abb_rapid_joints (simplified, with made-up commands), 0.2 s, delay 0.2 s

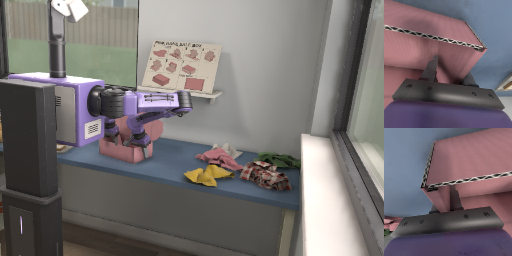R joints 93 46 60 117 -105 -76 115, 478 -178 24, 36 -8 -93, 17 99 -2, 13. L joints 87 22 71 97 -88 -83 98, 507 41 34, 27 4 -96, 12 99 8, 47. Torso joints 757. Base. Camera -1034 -937 629, 92 31 -25, 33 -94 7
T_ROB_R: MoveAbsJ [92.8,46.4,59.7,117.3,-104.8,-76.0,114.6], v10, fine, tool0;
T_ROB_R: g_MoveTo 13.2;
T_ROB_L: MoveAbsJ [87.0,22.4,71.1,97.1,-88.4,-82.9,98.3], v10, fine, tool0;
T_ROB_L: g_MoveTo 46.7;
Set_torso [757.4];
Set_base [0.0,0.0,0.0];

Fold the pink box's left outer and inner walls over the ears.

T_ROB_R: MoveAbsJ [92.7,45.5,59.2,117.1,-105.7,-77.5,116.1], v20, fine, tool0;
T_ROB_R: g_MoveTo 8.3;
T_ROB_L: MoveAbsJ [86.0,22.3,69.8,98.3,-95.9,-81.7,102.1], v30, fine, tool0;
T_ROB_L: g_MoveTo 46.6;
